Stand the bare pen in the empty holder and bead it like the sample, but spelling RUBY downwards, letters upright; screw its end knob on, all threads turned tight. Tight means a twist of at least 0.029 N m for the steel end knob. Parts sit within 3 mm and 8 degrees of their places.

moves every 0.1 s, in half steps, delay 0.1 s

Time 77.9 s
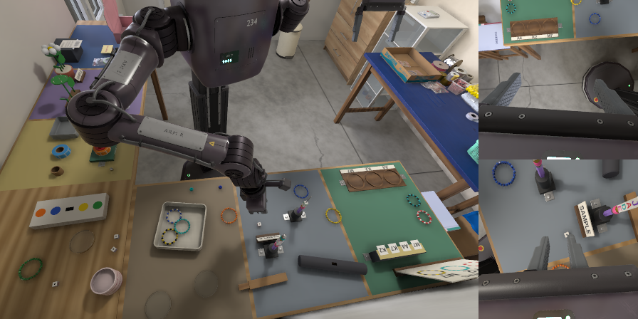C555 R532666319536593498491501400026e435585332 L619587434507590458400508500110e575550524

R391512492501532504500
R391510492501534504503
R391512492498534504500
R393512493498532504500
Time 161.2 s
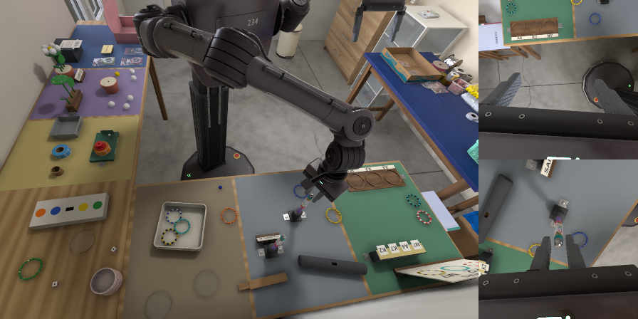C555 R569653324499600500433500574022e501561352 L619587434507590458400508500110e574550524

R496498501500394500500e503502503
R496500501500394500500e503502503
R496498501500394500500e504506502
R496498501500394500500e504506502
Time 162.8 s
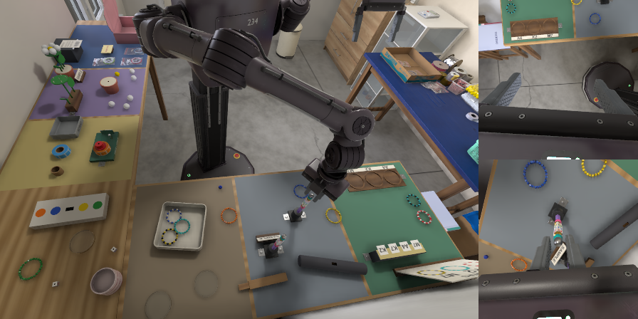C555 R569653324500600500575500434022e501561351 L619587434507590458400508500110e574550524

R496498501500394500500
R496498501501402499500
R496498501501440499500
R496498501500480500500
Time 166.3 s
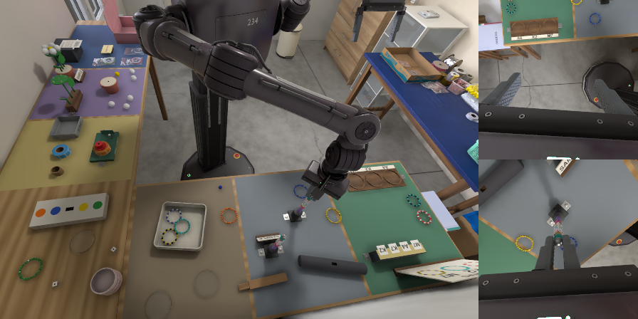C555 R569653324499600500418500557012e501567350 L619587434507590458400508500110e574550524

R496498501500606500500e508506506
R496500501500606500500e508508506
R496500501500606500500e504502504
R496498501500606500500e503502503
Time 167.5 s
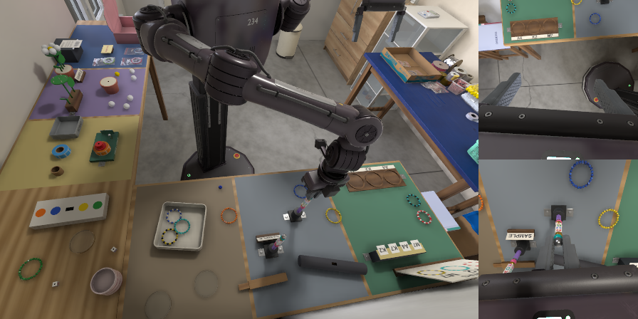C555 R569654324499600499597501523012e501570350 L619587434507590458400508500110e574550524

hold
hold
hold
hold
R496498501501456499500
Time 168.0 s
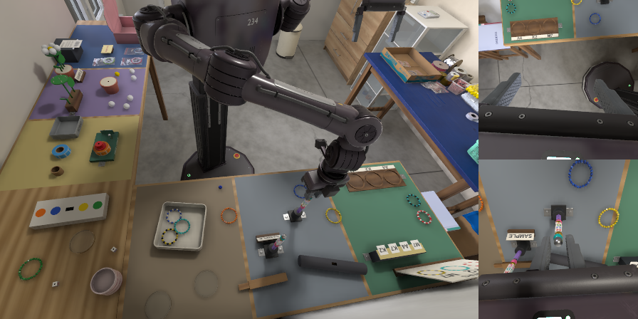C555 R569654324500600499597501523022e501570349 L619587434507590458400508500110e574550524

R496498501500412500500e505480509
R496498501500398500500
R496498504501396501500
R496498501500396500500
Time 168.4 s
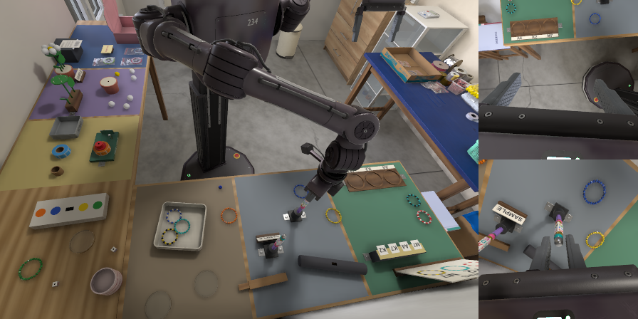C555 R569654324500600500565500576022e501566350 L619587434507590458400508500110e574550524

R496500501500396500500
R496500501500396500500
R497498503500398500500e508494509
R496498501500398500500e503500503
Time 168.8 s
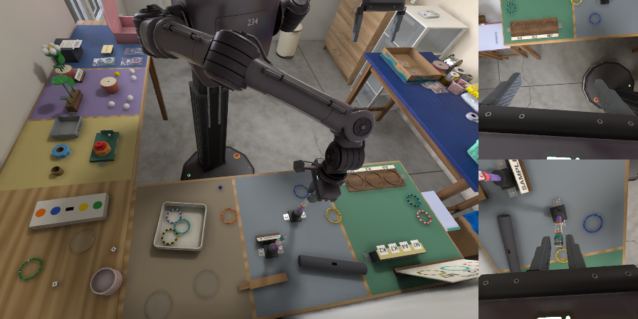C555 R569654324499600500491500600022e501562352 L619587434507590458400508500110e574550524

R497498500500396500500e504508502
R497498500500396500500
R497500503500396500500e504500504
R496498501500396500500e503502503
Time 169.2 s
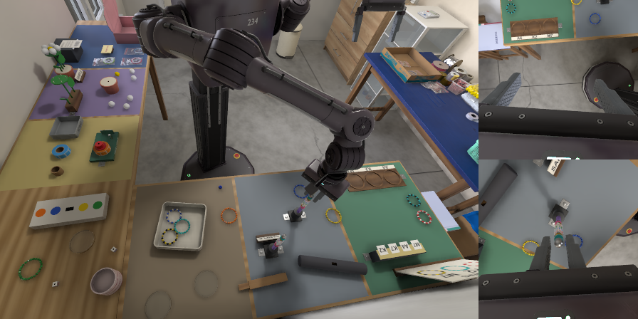C555 R569654324499600500422500563022e501562352 L619587434507590458400508500110e575550524

R496498501500396500500e506506503
R496498501500396500500e504506502
R496500501500396500500e504506502
R497498500500396500500e503502503
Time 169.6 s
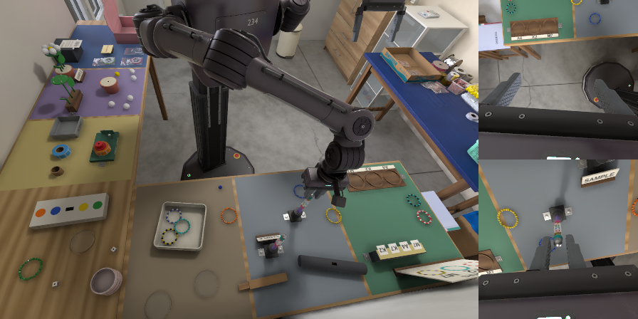C555 R569654324500600500401499488022e501562352 L619587434507590458400508500110e575550524

R497498503500396500500e501502501
R497498503500398500500e503502503
R496500501500396500500e506504503
R496498501500396500500e506504503
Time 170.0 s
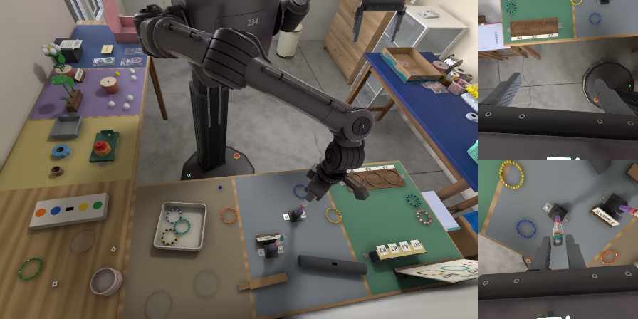C555 R569654324500600499439499421022e501561351 L619587434507590458400508500110e575550524

R496498501500396500500e506504503
R497498503500396500500e506506503
R497498503500396500500e506504503
R496500501500396500500e506504503
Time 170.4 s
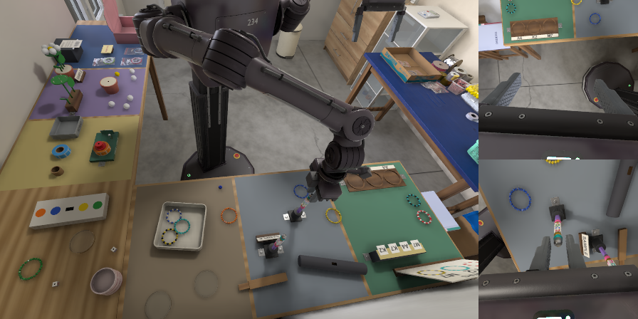C555 R569653324500600499505499400022e501562351 L619587434507590458400508500110e575550524

R497498500500396500500e508504506
R497498500501396501500
R496498501500404500500
R496498504500440500500
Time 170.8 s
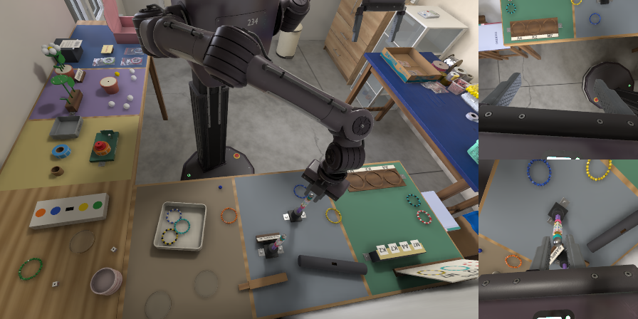C555 R570654324500600500581500441022e501561352 L619587434507590458400508500110e575550524

R496498501
hold
R496500501501500499487
R496498501
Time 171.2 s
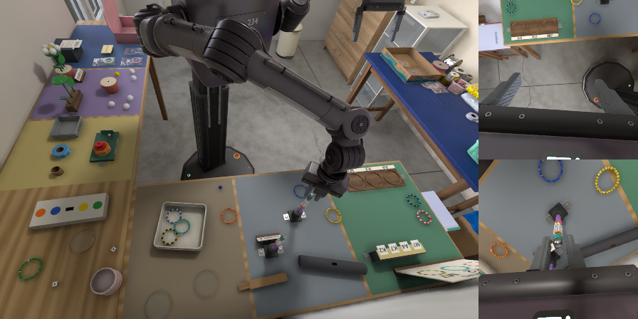C555 R569654324500600500590500456022e502559353 L619587434507590458400508500110e575550524

hold
hold
R496498501500502500496
hold
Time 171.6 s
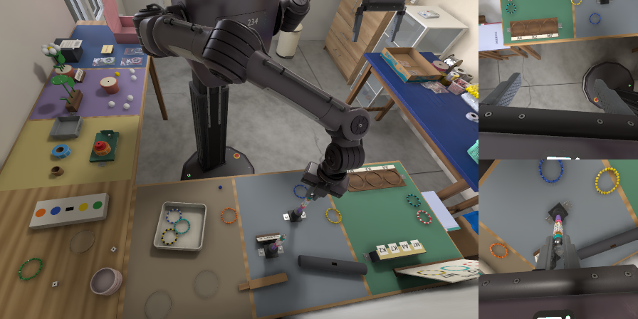C555 R569654324500600500590500456012e501559353 L619587434507590458400508500110e575550524

hold
hold
R496498501500542500500
R497498503500586500500
R499500501500600500500
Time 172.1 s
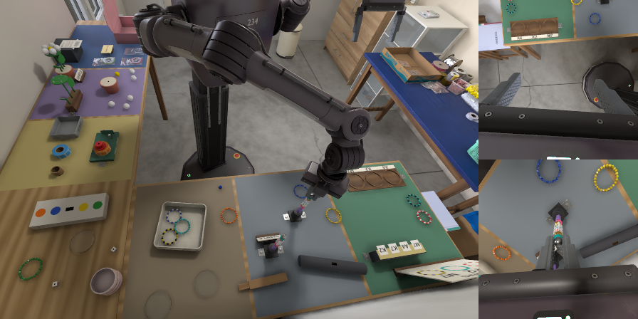C555 R569653324500600500587500451012e501559352 L619587434507590458400508500110e575550524

R497500500500600500500
R496500501499600499500
R496498501499600499500
R496498501500602500500
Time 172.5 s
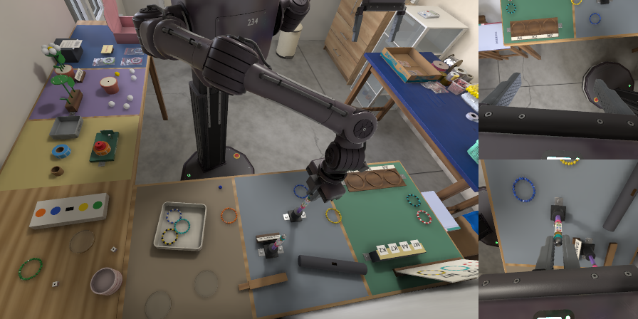C555 R569654324500600500520500402012e501565350 L619587434507590458400508500110e575550524

R497498500500602500500e507510504
R496498501500600500500e505498506
R496498501500600500500e508504506
R496498501500602500500e508502506
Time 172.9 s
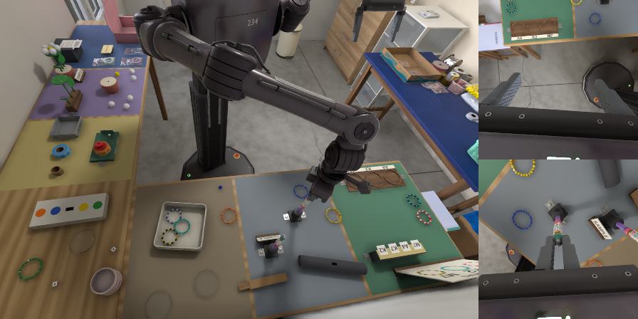C555 R569654324500600500446500416012e501567350 L619587434507590458400508500110e575550524

R496498501497602500500e505496506
R496498501497602500500e505498506
R496498501500602500500e510506507
R497498500500602500500e510506507
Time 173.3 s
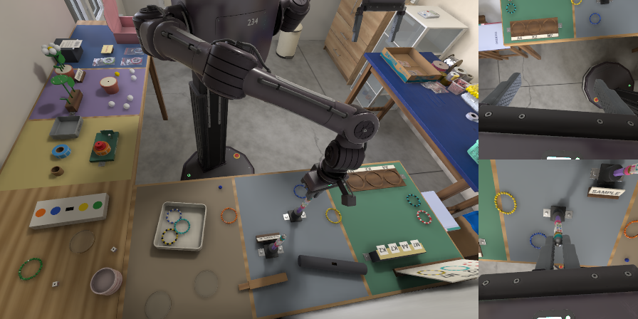C555 R569654324500600499402500479012e501566350 L619587434507590458400508500110e575550524

R496500501500602500500e508506506
R496500501500602500500e504502504
R497500503500600500500e504502504
R497498503500602500500e507508504
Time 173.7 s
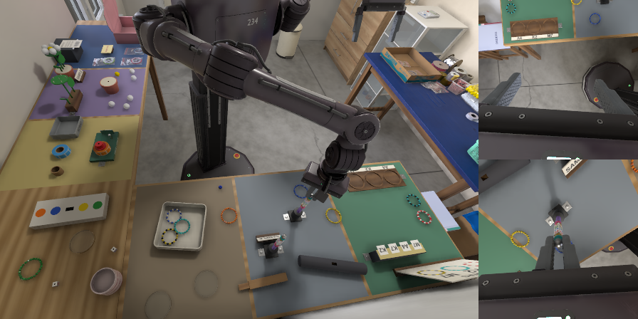C555 R569654324500600500415500553012e501567350 L619587434507590458400508500110e575550524

R496498501499602499500e506506503
R496498501499602499500e503500503
R496498501500600500500e504500504
R496498501500602500500e508506506
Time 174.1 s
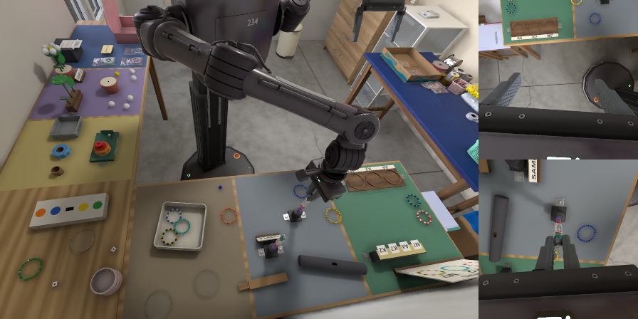C555 R569654324499600499477500597012e501567350 L619587434507590458400508500110e575550524

R497498500499602499500e506506503
R497498500499602499500e501500501
R496500501500602500500e504500504
R496500501500602500500
